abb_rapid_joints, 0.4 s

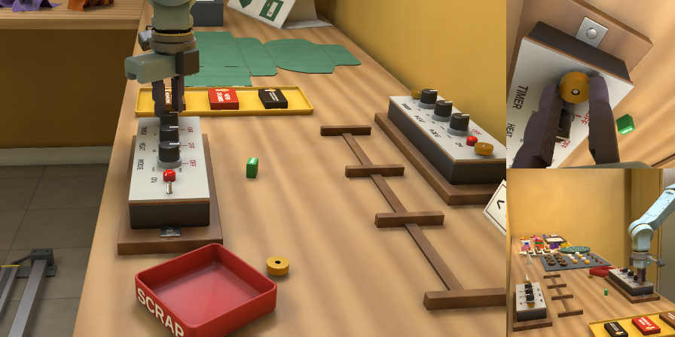R joints -16 32 0 96 -16 60 49, 569 145 81, 0 0 -100, 76 65 0, 24. Torso joints 431. Camera 571 -777 398, 12 90 -42, 99 -12 3
MoveAbsJ [-16.1,32.5,-0.5,95.8,-15.7,60.4,49.0], vmax, fine, tool0;
g_MoveTo 23.6;
Set_torso [430.8];

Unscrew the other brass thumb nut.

MoveAbsJ [-7.2,32.1,13.2,97.6,-24.3,59.9,2.6], vmax, fine, tool0;
g_MoveTo 14.2;
